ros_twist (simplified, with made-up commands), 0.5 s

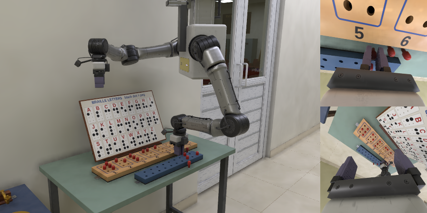R 540 177 396, 0 0 -100, 0 -100 0, 94. L 139 130 8, 1 0 -100, -82 -57 0, 14. Base. Camera 457 1499 581, -15 -96 -22, -99 15 1

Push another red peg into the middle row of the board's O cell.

right_twist: {linear: {x: 0.000, y: 0.000, z: 0.000}, angular: {x: 0.00, y: 0.00, z: 0.00}}
right_gripper: {position: 0.094}
left_twist: {linear: {x: 0.062, y: -0.064, z: 0.099}, angular: {x: 0.00, y: 0.00, z: 0.00}}
left_gripper: {position: 0.000}
cmd_vel: {linear: {x: 0.000, y: 0.000}, angular: {z: 0.000}}
